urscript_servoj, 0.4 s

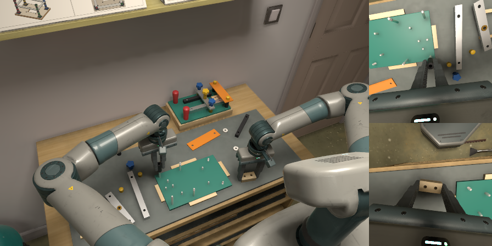R joints 89 47 -108 131 -103 76 -82, 446 -210 30, 0 0 -100, 22 97 0, 61. L joints 87 31 -90 104 -93 89 -107, 586 120 102, 0 0 -100, 0 100 0, 17. Torso joints 679. Base. Camera -33 321 1014, 62 -30 -72, -41 -91 3
servoj([1.5553, 0.8186, -1.8913, 2.2794, -1.7985, 1.3274, -1.4271]) # right
rq_move(133) # right
servoj([1.5100, 0.5423, -1.5718, 1.8175, -1.6306, 1.5505, -1.8642]) # left
rq_move(221) # left
set_torso([0.679])
set_base([0.000, 0.000, 0.0000])

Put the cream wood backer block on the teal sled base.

servoj([1.5561, 0.8178, -1.8905, 2.2805, -1.7970, 1.3280, -1.4260]) # right
rq_move(145) # right
servoj([1.5029, 0.5389, -1.5903, 1.8132, -1.6418, 1.5306, -1.8635]) # left
rq_move(232) # left
set_torso([0.677])
set_base([0.000, 0.000, -0.0004])
